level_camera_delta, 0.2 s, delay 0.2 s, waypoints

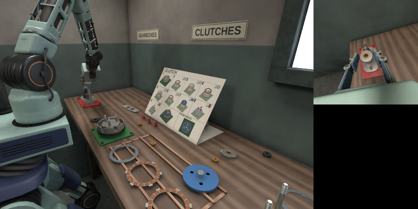R -461 252 1113, -46 61 65, 82 1 57, 50. Base. Camera 417, 0 35 94, 100 0 0

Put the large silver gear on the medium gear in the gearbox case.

R487504517500498500491 B500501500
